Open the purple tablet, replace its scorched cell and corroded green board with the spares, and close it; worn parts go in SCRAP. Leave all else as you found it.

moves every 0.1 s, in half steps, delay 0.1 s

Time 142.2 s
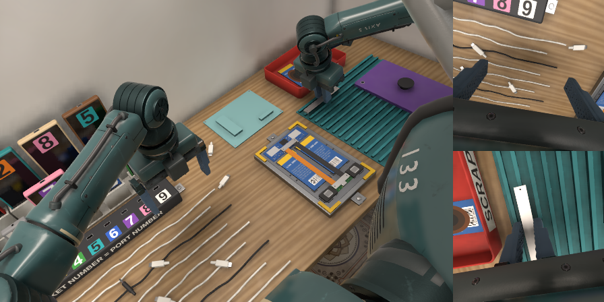C549 R538661422519597517564501423016e598588399 L456636342501600500578500563110e430583272

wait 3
R500490500
R499480494
R492476472
R485478446
R478486424
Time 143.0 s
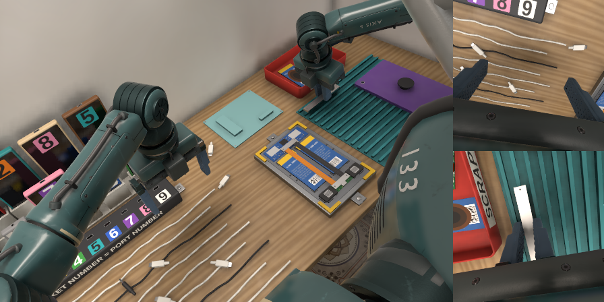C549 R537658418519597517564501423015e598587399 L456636342500600500578500563110e430583272

R474494413
R473500406
R473500406
R475500405
R475500405498500500500
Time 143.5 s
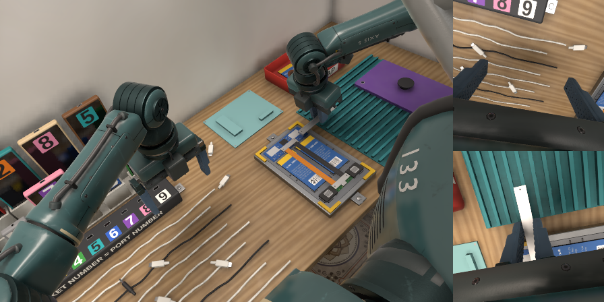C549 R530656398519597517564501423015e593589399 L456636342501600500578500563110e430583272

R473500406
R474502411
R481508428
R487512454
R494510478
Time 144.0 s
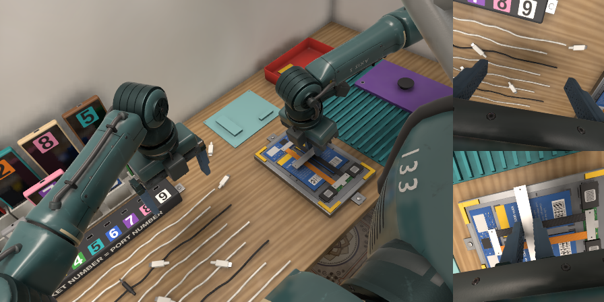C549 R524657375519597517564501423015e581594397 L456636342501600500578500563110e430583272

R497504493
hold
hold
R500504502
R500508502
R500510500
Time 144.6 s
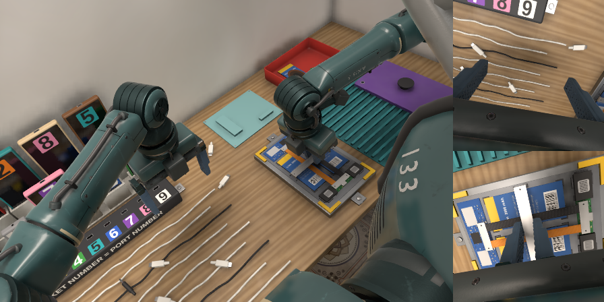C549 R523658372519597516564501423015e580595396 L456636342501600500578500563110e430583272

R500508498
R500504500
hold
hold
R502502498500502500500
R502502498500504500500
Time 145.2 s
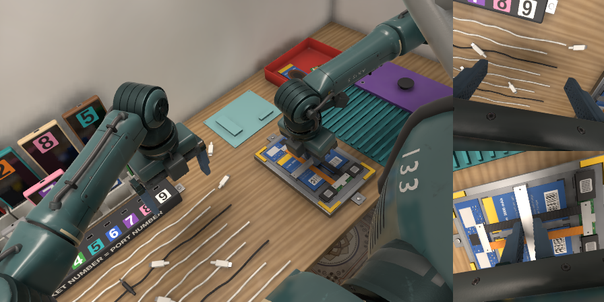C549 R523659372518597517564501423015e580596396 L456636342500600500578500563110e430583272

R502502498498500500500
R500502498498494498500
R500502500500496498500
R500502500500500500500
hold
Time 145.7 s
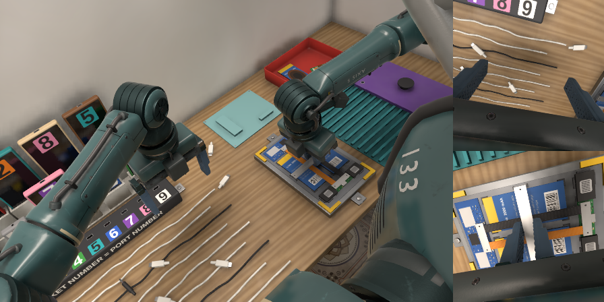C549 R523659372519597517564501423015e579596396 L456636342501600500578500563110e430583272

R500502500498502500514
hold
hold
hold
hold
R500494500
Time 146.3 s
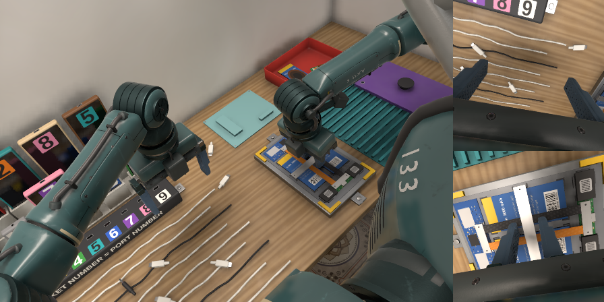C549 R523660372519597516564500423029e580596396 L456636342501600500578500563110e430583272

R500488500500500502500
R498490500492500510500
R497496497483500521500
R495500497478500526500
R495500497480500524500
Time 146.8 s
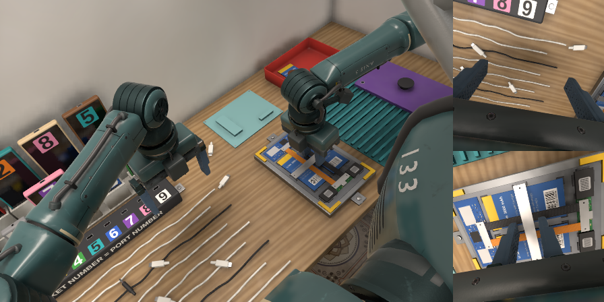C549 R523658372509599509564501423029e584595397 L456636342501600500578500563110e430583272

R497500497486500515500
hold
hold
R500500500500500500478
hold
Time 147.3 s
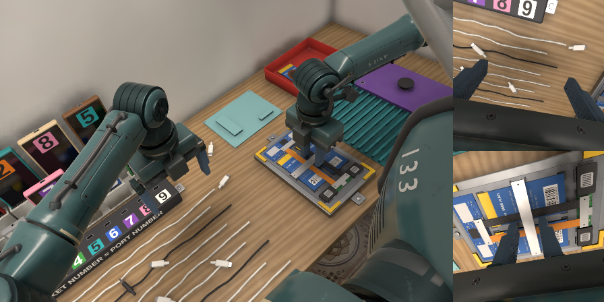C549 R522658372500600501564500423029e592596397 L456636342501600500578500563110e430583272

hold
hold
hold
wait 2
R500506500
R500514500
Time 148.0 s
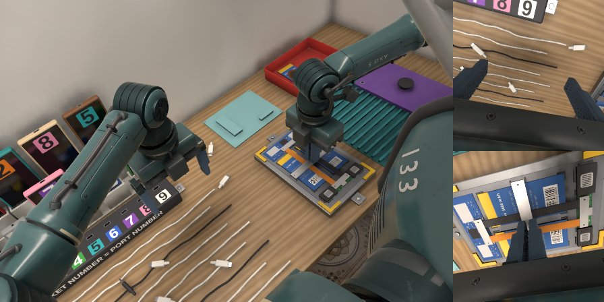C549 R522658372500600501564500423004e592596397 L456636342501600500578500563110e430583272

R500518500
R500520500
R500526500
R500532500
R500534500
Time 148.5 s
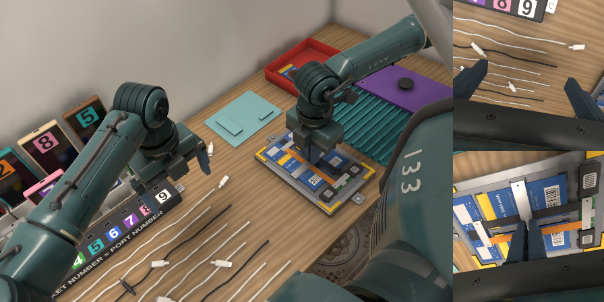C549 R522660372500600501564501423004e592597397 L456635341500600500578500563110e430583272

hold
hold
R500514500
R500496500
R500484500
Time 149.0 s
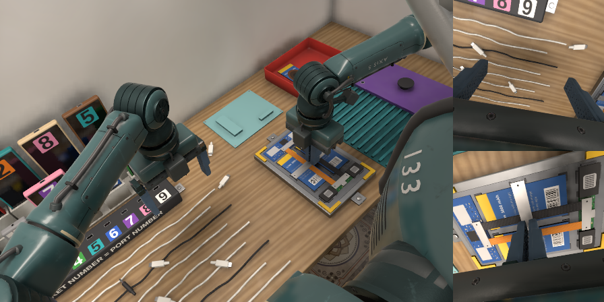C549 R522660372500600501564500423004e592597397 L456636342500600500578500563110e430583272

R505474505
R526470522
R548470541500500500540e560466507
R567478557500500500540
R579488568500500500540
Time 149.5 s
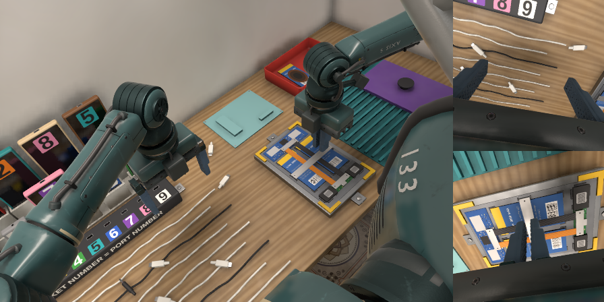C549 R529653377500600501564501423013e598592398 L456636342501600500578500563110e430583272

R583498571500500500537
R583500571
R583500571
R584500573
R584502573
